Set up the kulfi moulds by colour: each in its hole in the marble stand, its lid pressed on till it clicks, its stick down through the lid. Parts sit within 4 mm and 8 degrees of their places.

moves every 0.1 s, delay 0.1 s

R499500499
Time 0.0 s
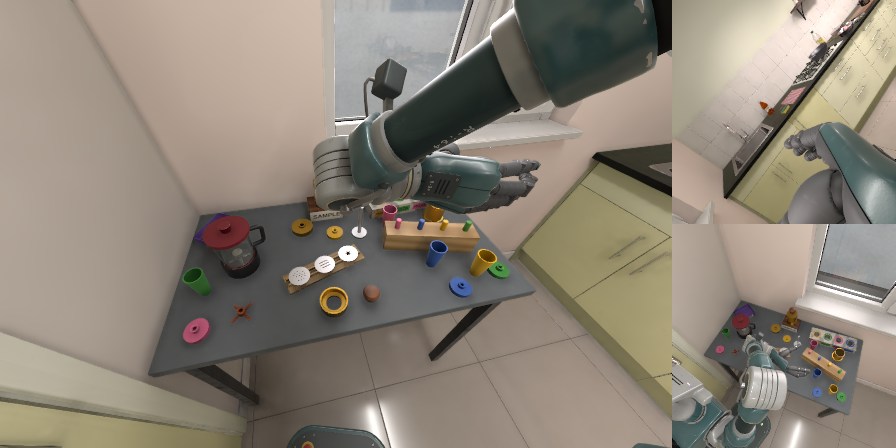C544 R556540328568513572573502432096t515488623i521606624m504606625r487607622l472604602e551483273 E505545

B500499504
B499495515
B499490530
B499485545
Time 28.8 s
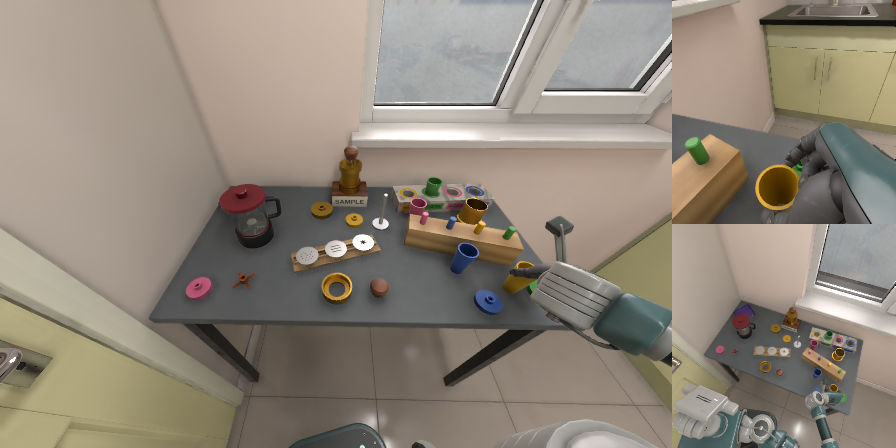C543 R612610324501579562600500498027t515517624i515574626m507544567r490541559l479540554e622555222 E487544

Rt500503500m500500501r500500501l500500501
Rt500502500i500497500m500500503r500500503l500500502
R499492500500499500500i500498500m500500504l500499503
R499478500500497500500r500500503e498503489
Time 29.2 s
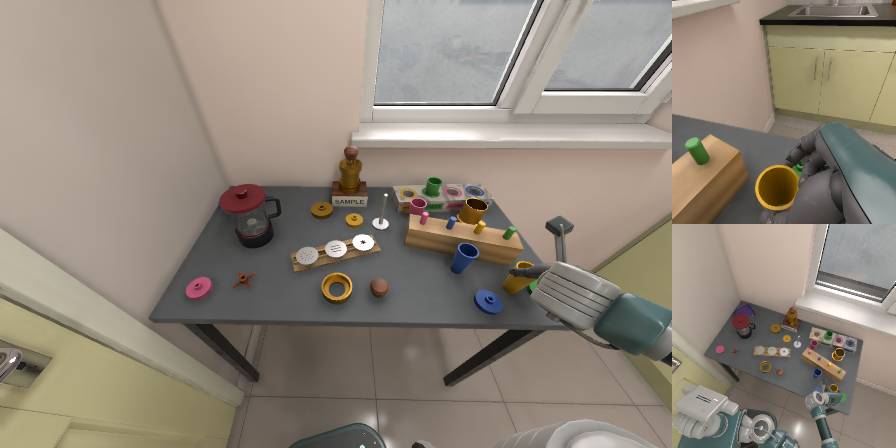C543 R612609324501579562600500499028t515516625i515574626m507544569r490541561l478540555e622555222 E487544

R497462502500494500500t500502500m500500503l501500502e497504485
R495451507500489500500r500499502e497503487
R491447516500486499500l500500501e500501499
R487449526500486499500e505501516
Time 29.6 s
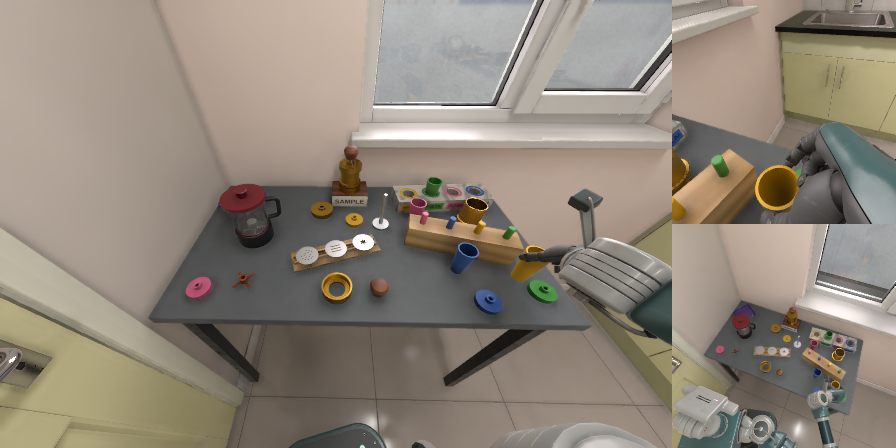C543 R610591327493579561599500512028t515516625i514575626m507543572r490540564l479540557e621556219 E487544

R481458536500487500500m500500501l500500501
R476468544500488500500
R473477549501489500500r500500501
R472485552501491500500
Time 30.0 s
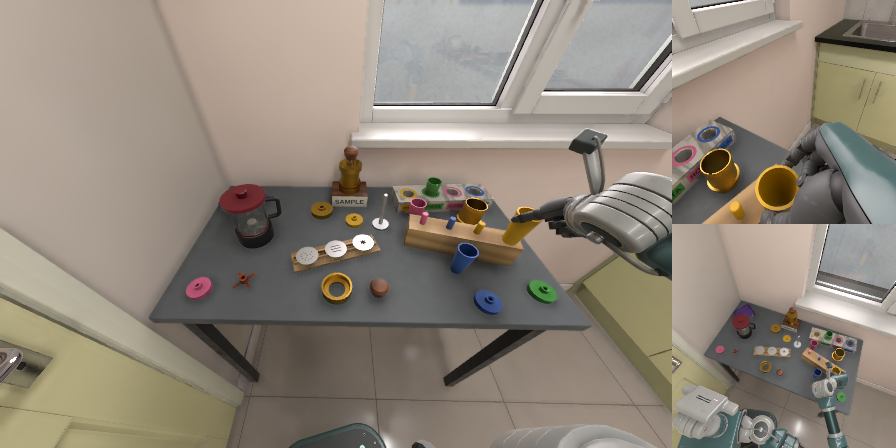C543 R600576346481579559595500530028t515516625i514575626m507543573r490540564l479540558e624555236 E487544

R471492552501492500500
R471498552500493500500
R471503552500494500500
R471507552501495500500
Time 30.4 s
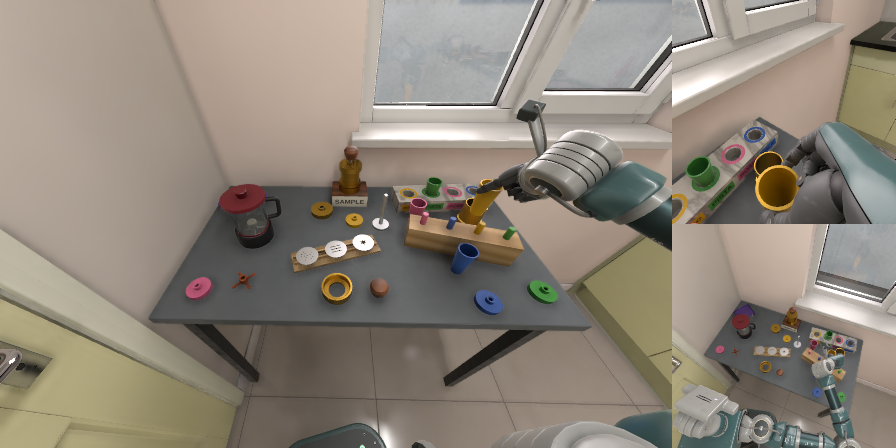C543 R590576365476579556592501538028t515516625i514575626m507543573r490540565l479540558e623554260 E487544

R471510551501496500500
R472512550501496500500
R472514549501496500500
R473517549501496500500e478503544
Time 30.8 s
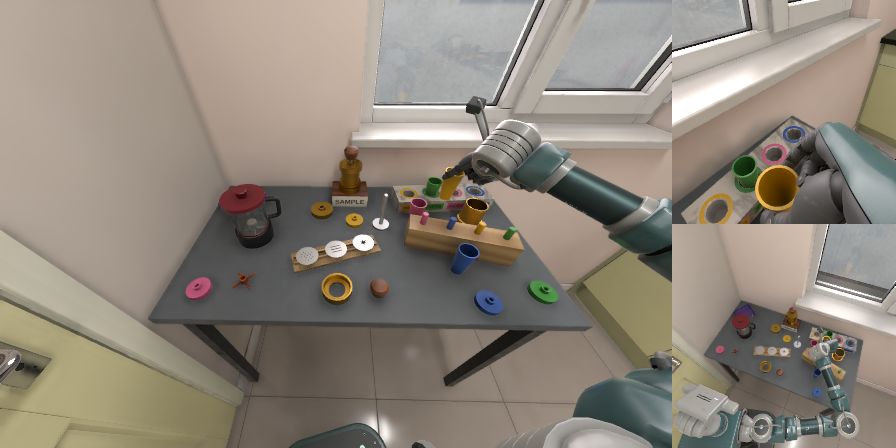C544 R579581386472579555590501544028t515516625i514575626m507543573r490540565l479540558e616556280 E487544

R474520548501497500500e475501542
R475522547501496499500e473503539
R478524539501496499500e476508531
R484523529501495500500
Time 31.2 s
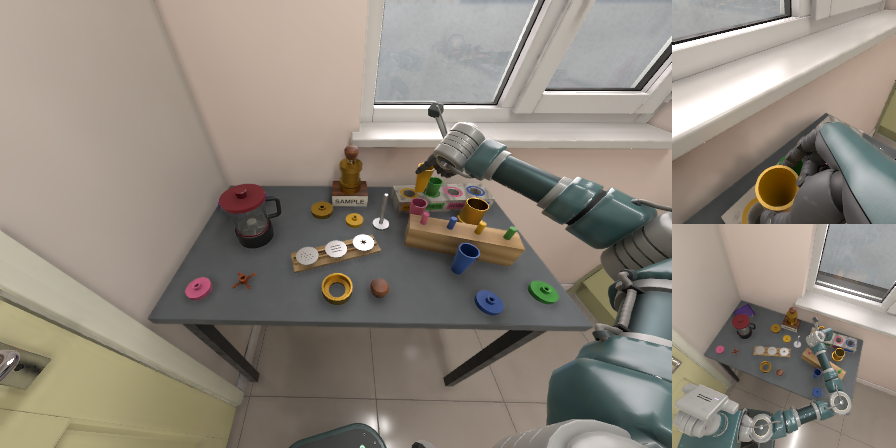C544 R569591405470579553587500549028t515516625i514575626m507543573r490540565l479540558e605557295 E487544

R491517516500496500500
R497508505
hold
R500499498501500500500
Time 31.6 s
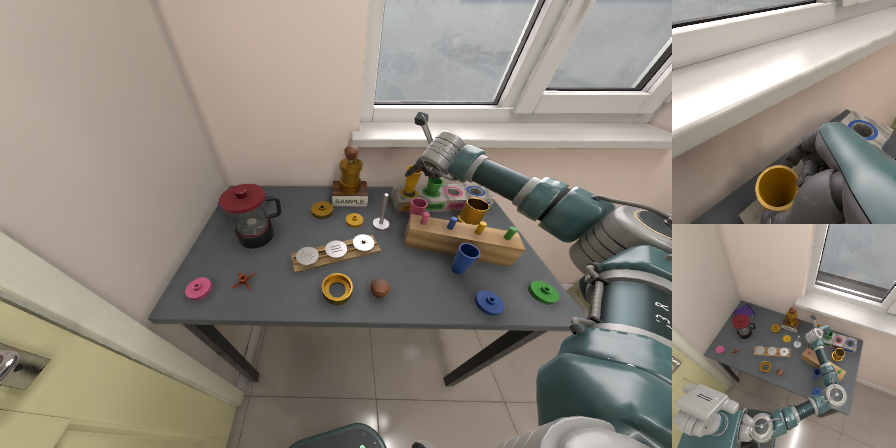C544 R566595409468579552585500552028t515516625i514575626m507543573r490540565l479540558e603559299 E487544

hold
hold
hold
hold
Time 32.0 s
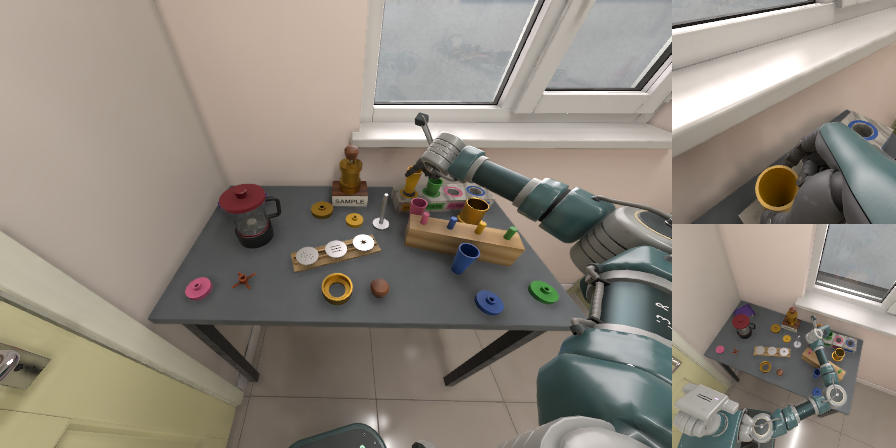C544 R566596409468579552585500552028t515516625i514575626m507543573r490540565l479540558e603559298 E487544

R500498498
hold
hold
hold
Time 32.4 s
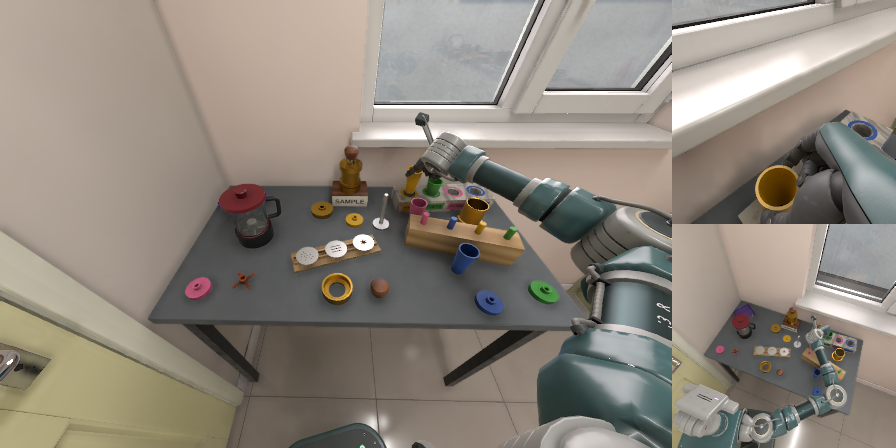C544 R566595409468579553585500552028t515516625i514575626m507543573r490540565l479540558e603559298 E487544

R499506498
R499514498
R500520498
R500521499
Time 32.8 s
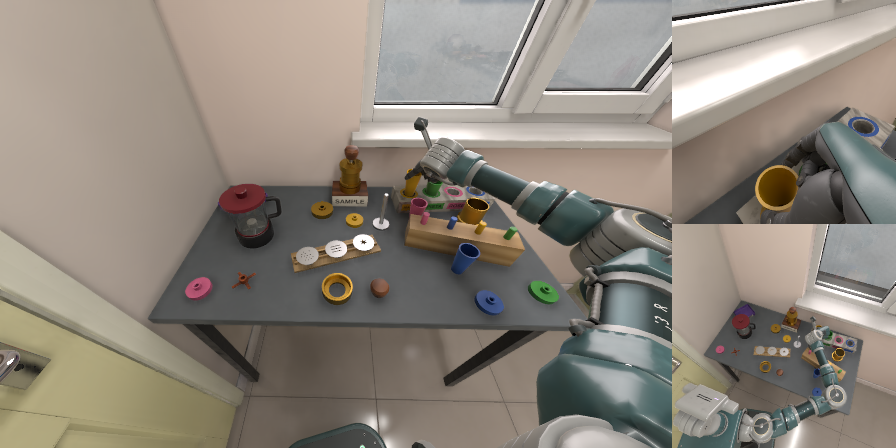C544 R567600409468579552585500552028t515516625i514575626m507543573r490540565l479540558e603560298 E487544

R499519499
R499515499
R499508499
hold
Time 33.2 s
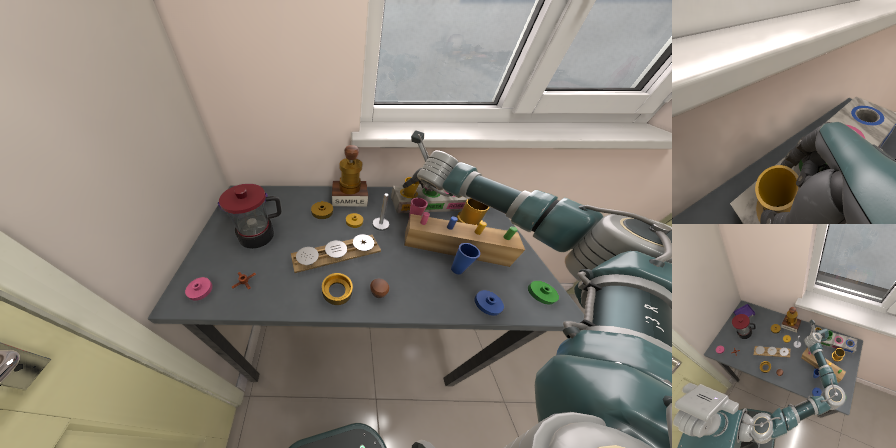C544 R567607409468579553585500552028t515516625i514575626m507543573r490540565l479540558e603562298 E487544

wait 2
R499500499t500501500i500499500
Rt499500500i500500501
Rt500499500i500501500
R500500498t500498500i500502500
Rt500497500i500502499
Rt500496500i500505500
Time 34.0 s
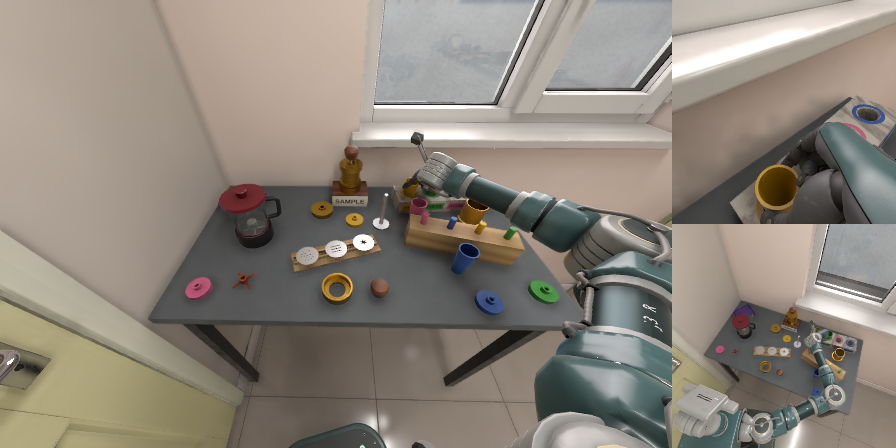C544 R567607409468579552585500552030t515515625i515576626m507543573r490540565l479540558e603563298 E487544

R499499499t500496500i500506500m500500501r500500501l500500501
Rt500499500i500504500
R499498499t500501500i500501499
R501488496t501498499i501503499m500500501
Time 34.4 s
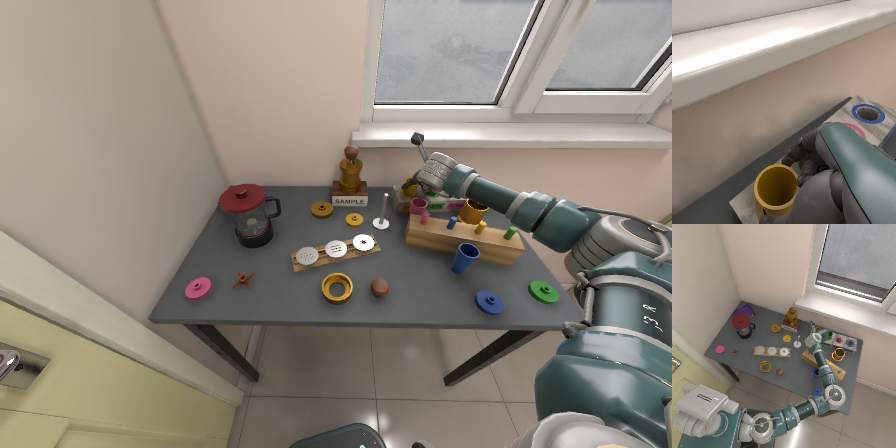C544 R567607409468579553585500552036t514512625i514582626m507543573r490540566l479540559e603563298 E487544

R502476492t501497500l500499500
R504472476499502500500
R505477458498504499500t500499500i500501500
R504488445497505498500
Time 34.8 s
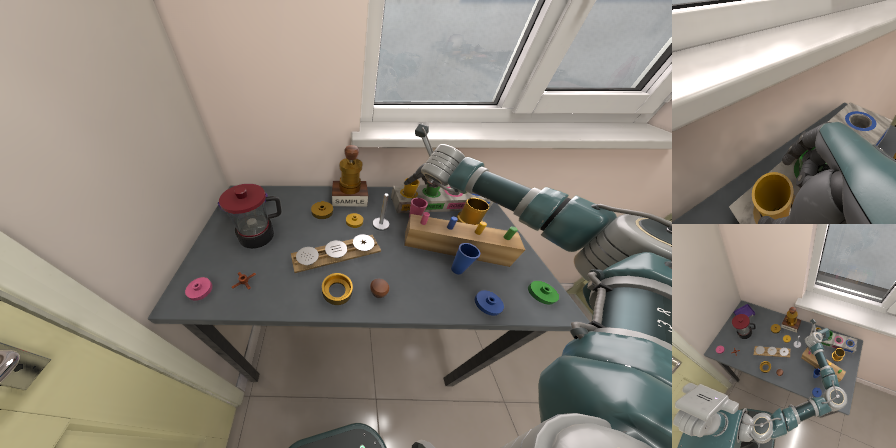C544 R568599403469579552586501551040t515509625i515584625m507543574r490540566l478539559e608560293 E487544

R503498443497506498500
R500507451497506498500
R499511464497505499500
R498509479498503499500
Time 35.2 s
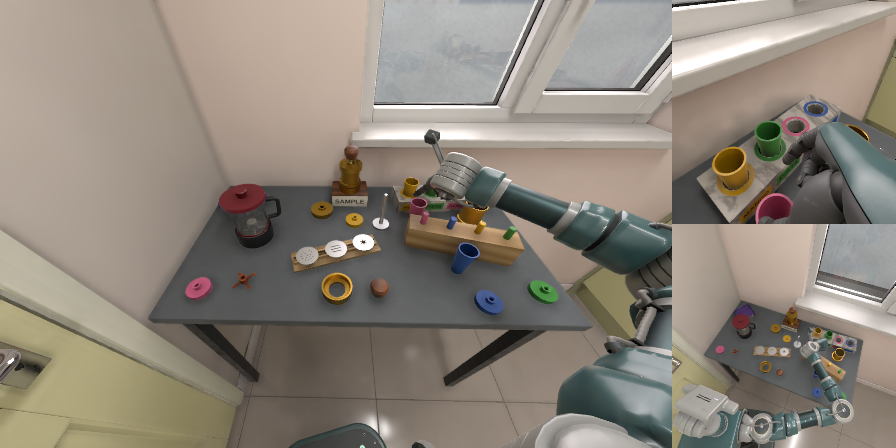C543 R569599383475582552590500544039t515510624i515585625m507543574r490540566l478539559e613559284 E487544

hold
R499501497
hold
hold
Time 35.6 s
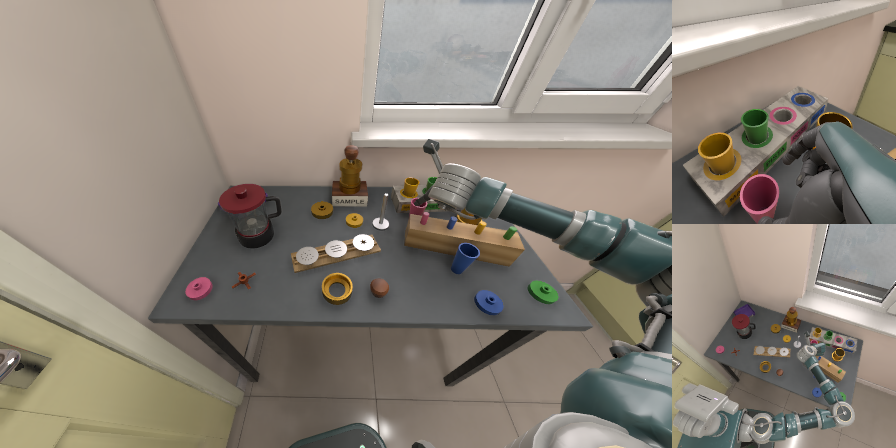C544 R569601380476583551591500542039t515510624i515585625m507543574r490540566l478539559e614559283 E487544

hold
R497505503
R495510507
R494516510
R493516510t500503500i500497500
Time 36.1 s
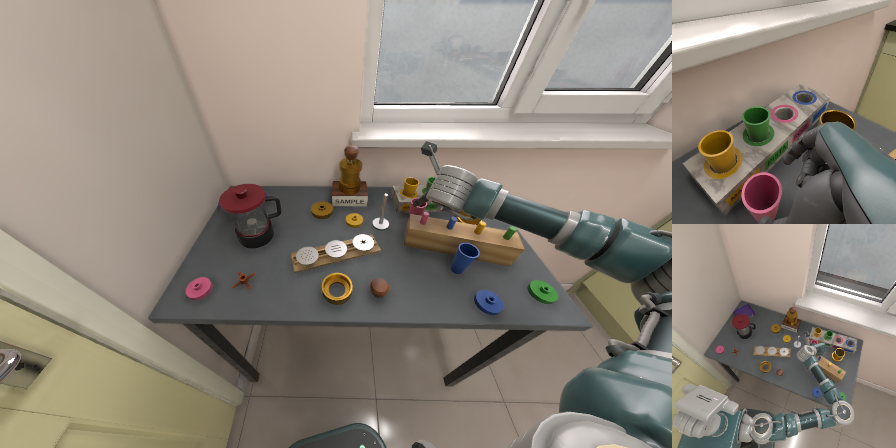C544 R568604382476583551591500542039t515510624i515585625m507543574r490540566l478539559e612560286 E487544

R494515509t500505500i500495500
R495512506i500495500e495500508
R498506503t500504500i500495500e498500503
Rt500503500i500495500e499500501
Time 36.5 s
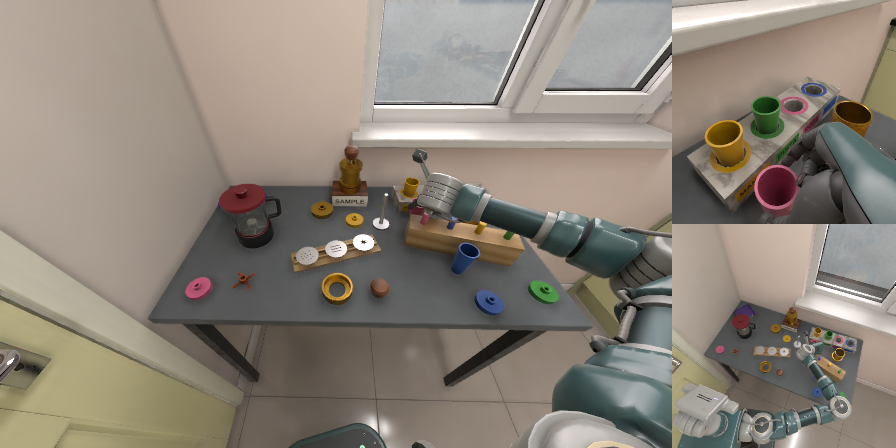C544 R566610385476583551591500542033t515514624i515580625m507543574r490540566l478539559e610561289 E487544

R499499499t500503500
Rt500499500i499500500
Rt501508499i501491499m500500499r500500499
Rt501519496i502481496m500500497r500500497l501501498
